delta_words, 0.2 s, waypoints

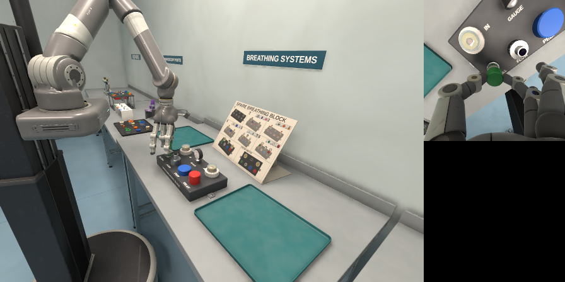R -188 368 828, -1 100 -3, -16 -4 -99, 29, tips 0 -26 175, 30 95 176, 0 26 177, -30 94 176. Base. Camera 487, 2 39 92, 100 -4 0

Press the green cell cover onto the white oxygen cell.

R down 2 tipaway 0 close 15t500531486i500500500m500452474r500500500 B500500500
